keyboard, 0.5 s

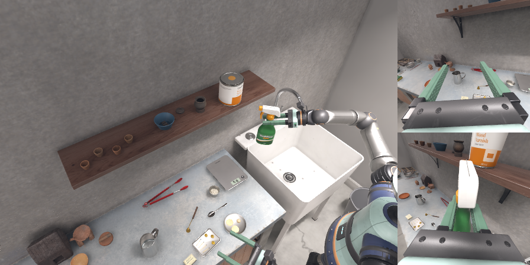R 301 856 898, -94 27 20, 21 -1 98, 28. L 99 997 390, -83 10 55, 56 0 83, 80. Camera 1384, 0 72 69, 100 1 0

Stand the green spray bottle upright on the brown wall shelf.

R> d20 r116 w25 e12 x28
